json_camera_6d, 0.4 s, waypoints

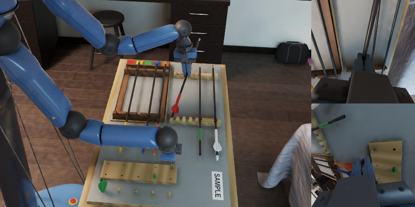R 56 195 1593, 9 36 93, -11 93 -35, 9. L 144 -135 1913, 13 81 57, 96 4 -27, 8. Base. Camera 1229, 1 -79 -61
{"right": {"position": [0.056, 0.195, 1.593], "rotation": [0.990, 0.068, -0.120, -0.106, 0.931, -0.350], "gripper": 0.009}, "left": {"position": [0.144, -0.135, 1.913], "rotation": [0.241, -0.587, 0.773, 0.962, 0.038, -0.271], "gripper": 0.008}, "base": [0.000, 0.000, 0.000]}

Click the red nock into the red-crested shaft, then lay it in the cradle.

{"right": {"position": [0.054, 0.145, 1.607], "rotation": [0.983, 0.097, -0.156, -0.083, 0.992, 0.098], "gripper": 0.000}, "left": {"position": [0.144, -0.135, 1.913], "rotation": [0.241, -0.587, 0.773, 0.962, 0.038, -0.271], "gripper": 0.000}, "base": [0.000, 0.000, 0.000]}
